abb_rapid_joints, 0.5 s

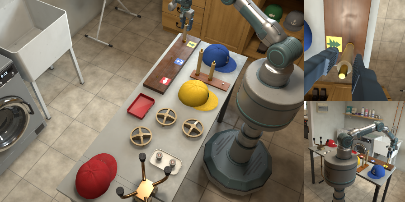R joints 10 65 59 0 56 78, 738 -128 157, -1 0 -100, 100 2 -1, 34. Torso joints 323. Base. Camera -197 1198 1422, 41 -44 -80, -73 -68 0
MoveAbsJ [10.3,65.0,58.9,0.2,56.4,78.4], vmax, fine, tool0;
g_MoveTo 33.7;
Set_torso [323.4];
Set_base [0.0,0.0,0.0];

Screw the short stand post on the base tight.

MoveAbsJ [9.4,63.1,63.1,0.3,54.4,9.4], vmax, fine, tool0;
